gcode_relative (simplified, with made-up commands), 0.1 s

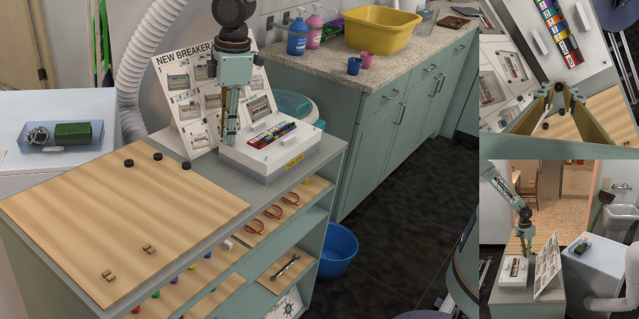R 747 274 928, 0 0 -100, -81 59 0, 23. Base. Camera 84 1038 1511, 52 -65 -55, -75 -65 6

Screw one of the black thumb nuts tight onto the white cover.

G91 G1 X0.0 Y0.0 Z0.0 A-0.1 B0.0 C-5.3 S13.4
